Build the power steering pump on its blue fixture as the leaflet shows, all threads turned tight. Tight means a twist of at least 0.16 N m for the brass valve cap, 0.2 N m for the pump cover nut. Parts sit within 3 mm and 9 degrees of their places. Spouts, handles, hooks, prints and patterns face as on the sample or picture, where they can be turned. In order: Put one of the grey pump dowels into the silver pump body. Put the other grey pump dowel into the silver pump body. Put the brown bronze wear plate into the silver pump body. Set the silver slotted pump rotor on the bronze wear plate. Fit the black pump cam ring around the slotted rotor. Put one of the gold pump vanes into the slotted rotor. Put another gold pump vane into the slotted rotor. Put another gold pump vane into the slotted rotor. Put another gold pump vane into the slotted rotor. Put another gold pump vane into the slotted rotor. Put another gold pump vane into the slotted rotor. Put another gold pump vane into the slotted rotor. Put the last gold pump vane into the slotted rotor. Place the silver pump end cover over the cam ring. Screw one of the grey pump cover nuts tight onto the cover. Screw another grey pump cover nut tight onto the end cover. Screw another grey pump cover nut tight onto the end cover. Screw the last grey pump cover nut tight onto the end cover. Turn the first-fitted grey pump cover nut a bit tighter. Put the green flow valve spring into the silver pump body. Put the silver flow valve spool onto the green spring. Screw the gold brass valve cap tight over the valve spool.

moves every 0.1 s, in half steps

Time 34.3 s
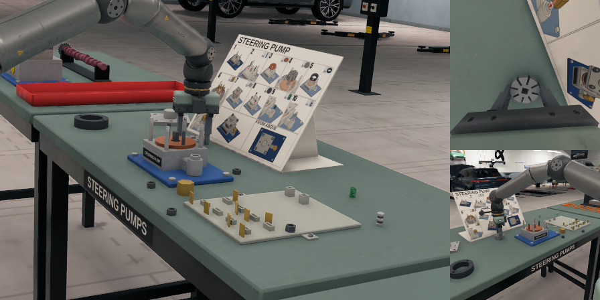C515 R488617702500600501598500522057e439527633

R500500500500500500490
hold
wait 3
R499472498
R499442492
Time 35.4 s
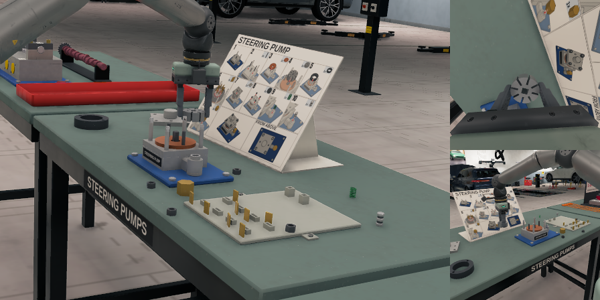C515 R487596694500600500597500526057e435513625

R488448432500466500500
R488460426500464500500
R487470424500464500500
R486476420498464501500
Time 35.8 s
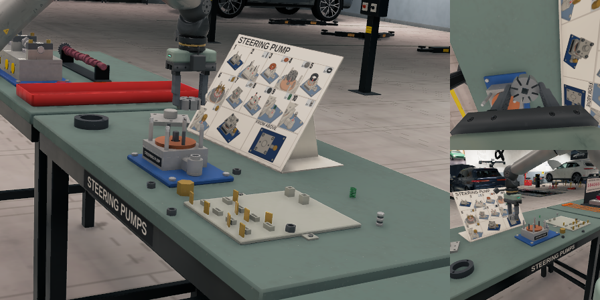C515 R485588680501600500588499548057e431500610

R485482418498462501500
R485488418501464502500
R486500420501468502500
R486516427500472500500
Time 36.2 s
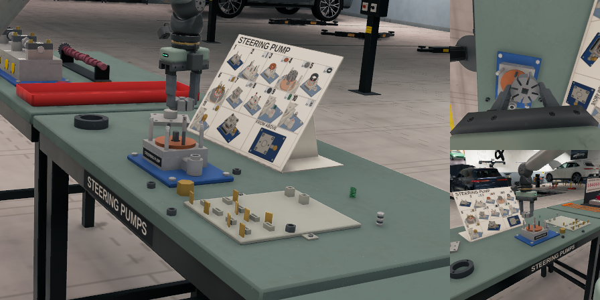C515 R481586660500600500569500573057e426491597

R490536446498484501500
R494548468
R498534488500500500500
hold
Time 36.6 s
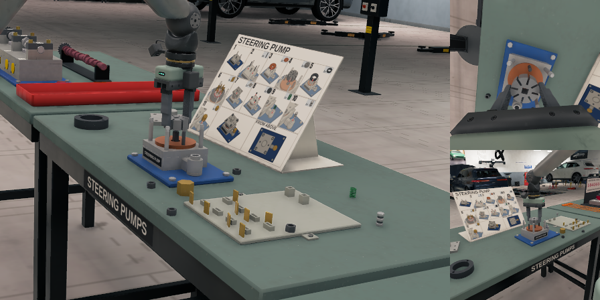C515 R480594652500600500563500578057e427490594

hold
R500498500
R500500500
R500502500
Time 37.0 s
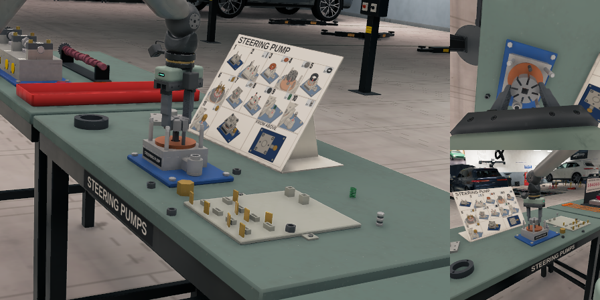C515 R480594652500600500563500577057e427490594

R501506502
R500508500
R500510500
R500510500
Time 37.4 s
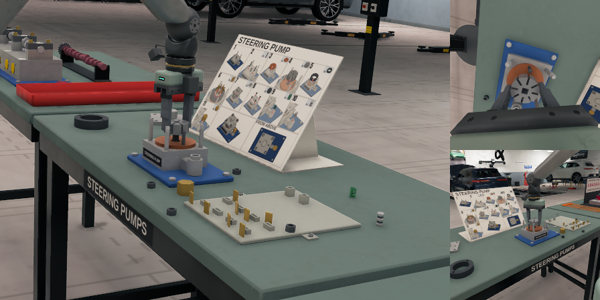C515 R480597652500600500563500577057e428491594

R500508500
R500508500
R500508500
R500508500
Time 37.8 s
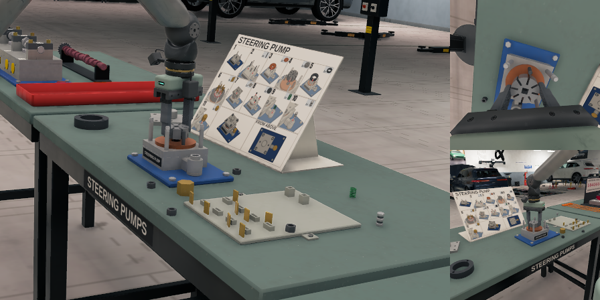C515 R480599652500600500563500577057e429492595

R500508500
R500508500
R500508500
hold
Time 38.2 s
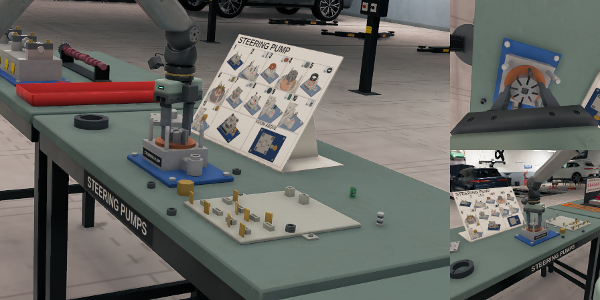C515 R480601652500600500563500577057e430493595

hold
hold
R500500500500500500511
hold
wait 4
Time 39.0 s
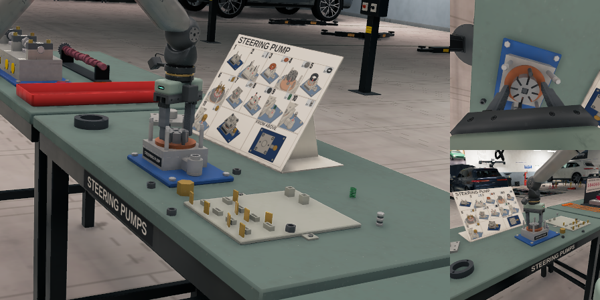C515 R480601652500600500563500577068e430493595

R499466498
R496432501
R487428517
R475446538
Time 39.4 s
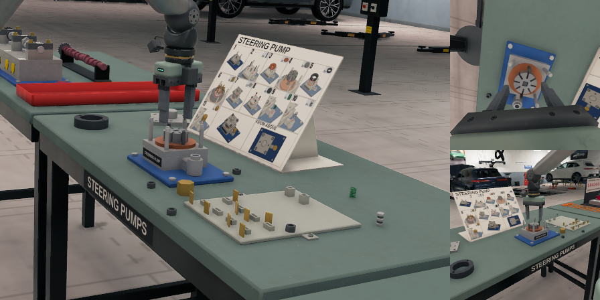C515 R479590653500600500563500577068e425489594

R457474561
R443502576
R438518586e501514542
R438522586500500500540e504518545
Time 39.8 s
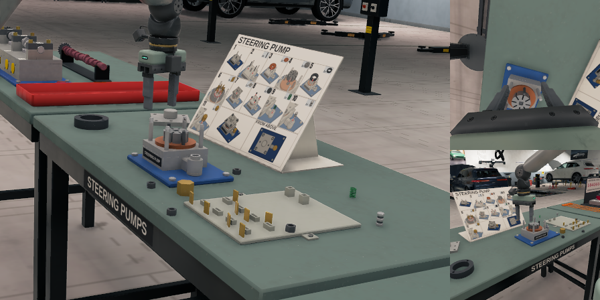C515 R467589669500600500563500577068e423490601

R436522587500500500540
R436522587500500500540
R438522586500500500511
R440522585
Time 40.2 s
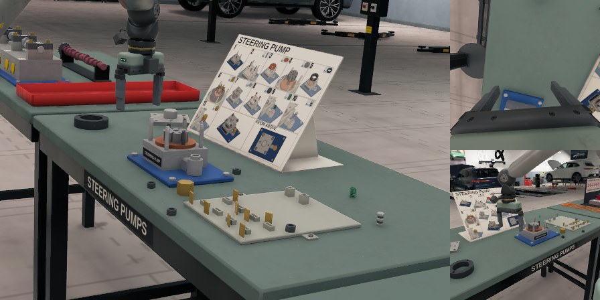C515 R453594689500600499563501577109e422495614

R438522586
R438522586
R438522586
R438522586
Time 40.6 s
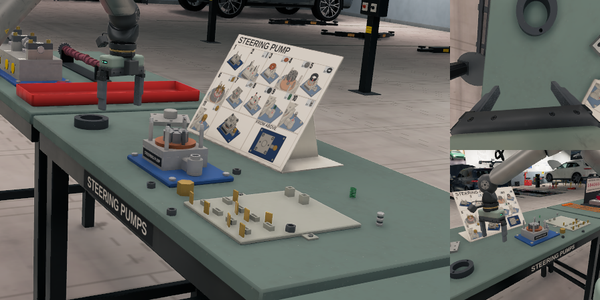C515 R439599708500600499563501577109e420502628

R438522586
R437522584
R438522586
R441522583
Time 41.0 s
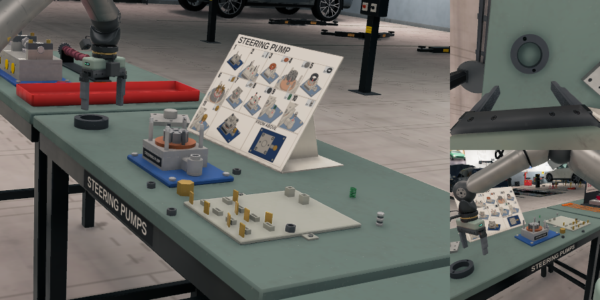C515 R424603727500600499563501577109e414513643

R452528565
R466532545
R484520522
hold
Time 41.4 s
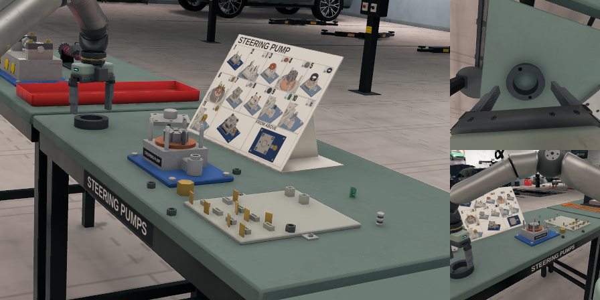C515 R416609738500600499563501578109e410522652

R502500499
hold
hold
hold
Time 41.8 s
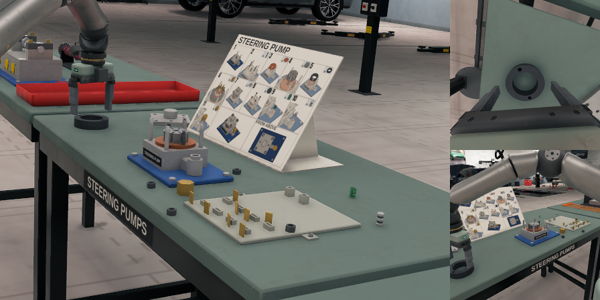C515 R416609738500600500563500577109e410522652

R500516500
R502532499502500499500
R502536499
R502530499
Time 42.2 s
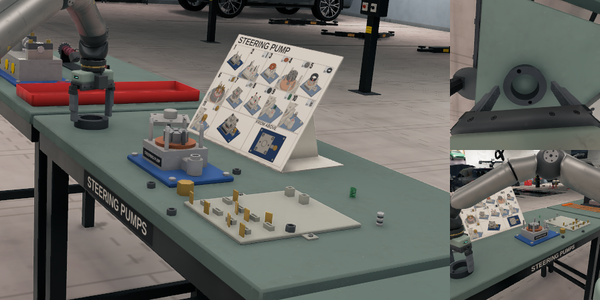C515 R417615737500600500563500577109e411524653

R500518500
hold
hold
R500500500500500500460
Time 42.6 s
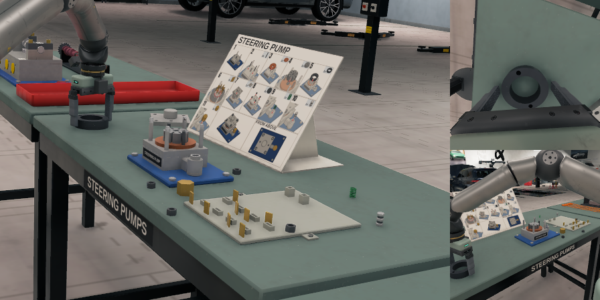C515 R417617737500600501563499577109e411525653

R500500500500500500460
R500500500500500500460
R500500500500500500490
R500500500500500500490
R500500500500500500490
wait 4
R510484486500502500500
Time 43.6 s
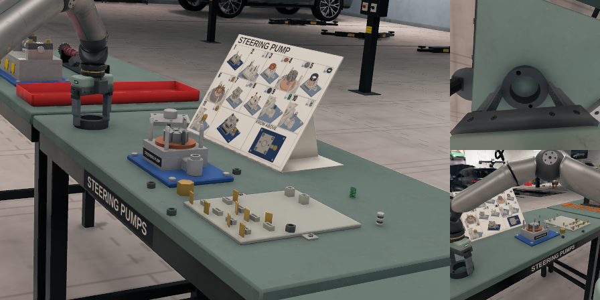C515 R417617737500600500563500577092e411525653

R521466470498506501500
R539456447500510500500
R550456429500514500500
R558458420500516500500
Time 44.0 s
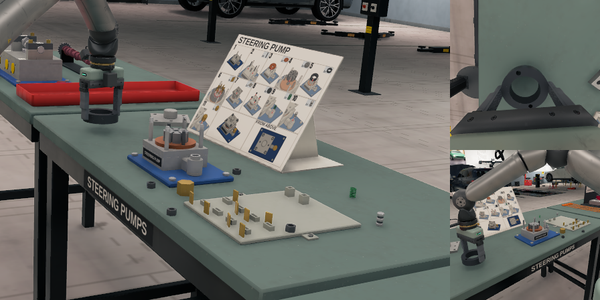C515 R427609724500600500570500571092e415514644

R559460419500516500500
R559462419500518500500
R559462419500518500500
R558464420498516501500
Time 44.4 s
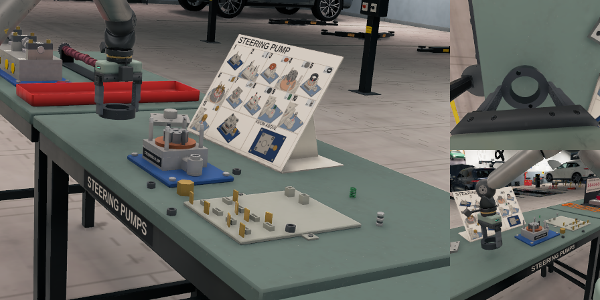C515 R440601706500600500579500562092e418502630

R558464420498516501500
R559462419500516500500
R558462420500516500500
R558464420500516500500
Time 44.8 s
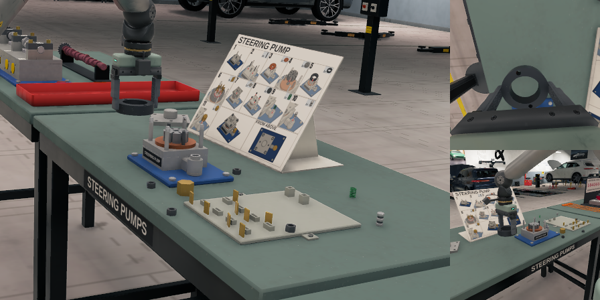C515 R453594688500600500586500551092e419494616

R558464420500516500500
R558464420500516500500
R558464420500516500500
R559464417498516501500
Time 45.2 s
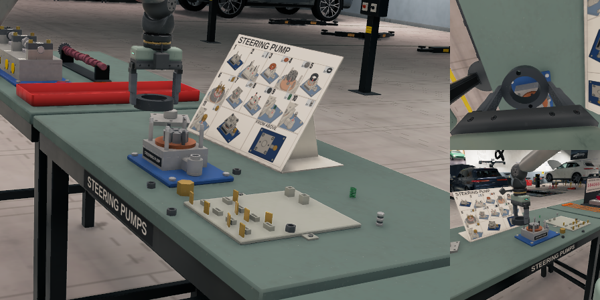C515 R465587672500600501591500541092e419489605

R559468419498516501500
R557486424500514500500
R550506429499512498500
R534528451
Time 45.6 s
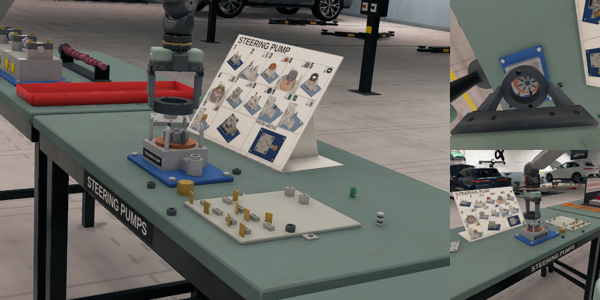C515 R478586653500600500595500530092e420487597

R517542475500502500500
R506530492
R501508497
hold
